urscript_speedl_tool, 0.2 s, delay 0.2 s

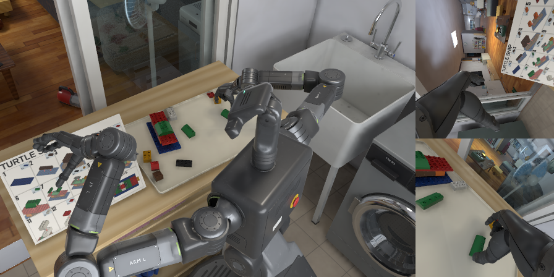R 118 1122 1296, 0 100 0, -70 0 71, 51, tips 15 2 124, 15 92 125, 6 44 74, -10 40 66, -21 39 59. L -370 788 656, -71 62 -33, 52 15 -84, 96, tips 15 12 123, 21 -106 124, 4 -106 125, -13 -107 122, -28 -104 102. Base. Camera 1201, 3 72 70, 100 -4 0

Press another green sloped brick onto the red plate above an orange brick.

speedl(in_tool([-0.011, 0.000, 0.032, 0.00, 0.01, -0.02]), a=5) # right
rq_move(118) # right
set_thumb([0.000, 0.000, 0.000]) # right
set_index([0.000, 0.000, 0.000]) # right
set_middle([0.000, 0.000, 0.000]) # right
set_ring([0.000, 0.000, 0.000]) # right
set_little([0.000, 0.000, 0.000]) # right
speedl(in_tool([0.000, 0.000, 0.000, 0.00, 0.00, 0.00]), a=5) # left
rq_move(0) # left
set_thumb([0.000, 0.000, 0.000]) # left
set_index([0.000, 0.000, 0.000]) # left
set_middle([0.000, 0.000, 0.000]) # left
set_ring([0.000, 0.000, 0.000]) # left
set_little([0.000, 0.000, 0.000]) # left
set_base([0.000, 0.000, 0.00])
